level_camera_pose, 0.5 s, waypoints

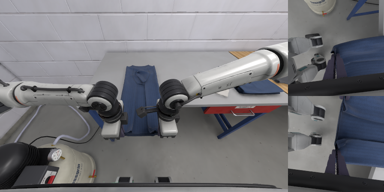R 75 440 171, 0 100 0, -2 0 100, 5. L -102 442 166, 0 100 1, -2 -1 100, 5. Base. Head 0 48. Camera 1287, 0 74 67, 100 0 0
R519610293500600500498500600005 L474610292500600501498499600005 B500500500 E500500

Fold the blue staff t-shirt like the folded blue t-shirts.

R519610282500600500498500600000 L475610281500600500498500600000
